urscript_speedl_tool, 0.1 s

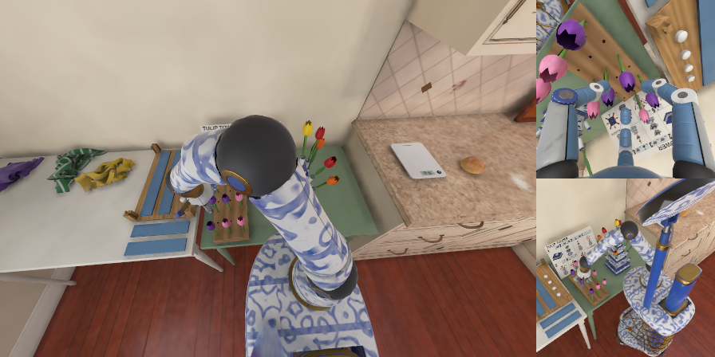R -238 624 336, -5 95 30, -43 -30 85, 50, tips 0 -33 146, 29 16 146, -29 17 146. Base. Camera 867, 0 82 57, 100 0 0

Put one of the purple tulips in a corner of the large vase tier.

speedl(in_tool([0.000, 0.000, 0.000, 0.00, 0.00, 0.00]), a=5)
rq_move(165)
set_thumb([0.000, 0.000, 0.000])
set_index([0.000, 0.000, 0.000])
set_middle([0.000, 0.000, 0.000])
set_base([0.000, 0.000, 0.00])
